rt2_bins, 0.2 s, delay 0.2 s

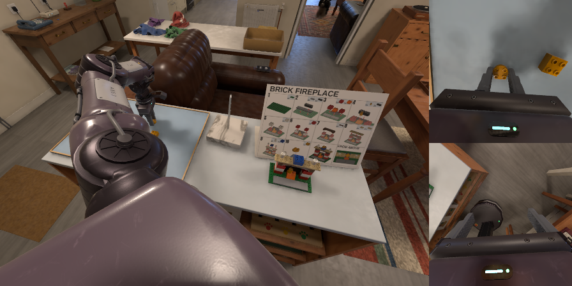R 471 -302 353, 3 -2 -100, -10 -100 1, 110. L 230 773 20, 0 0 -100, -59 -81 0, 30. Base. Head 54 50. Camera 99 64 635, 37 51 -77, 81 -59 0

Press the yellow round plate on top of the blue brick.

0 128 128 128 128 128 128 0 128 127 128 128 128 128 255 128 128 128 128 128
